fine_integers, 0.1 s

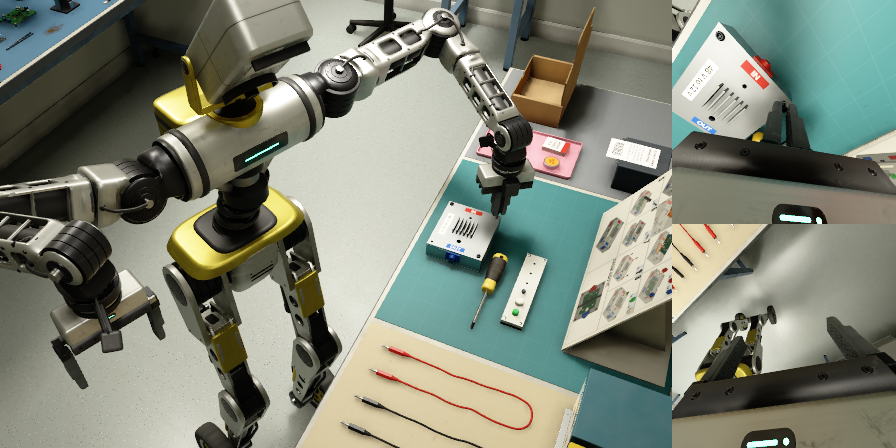R 310 -394 1199, 0 0 -100, 0 -100 0, 110. L 314 471 922, 0 0 -100, 51 86 0, 8. Base. Camera 936 -515 2005, -54 45 -71, 65 76 -2
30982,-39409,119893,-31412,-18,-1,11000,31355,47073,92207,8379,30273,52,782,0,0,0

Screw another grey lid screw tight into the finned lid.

30983,-39409,119895,-31413,-19,-1,11000,31351,47076,91890,8402,30268,51,39,-1,-2,-3
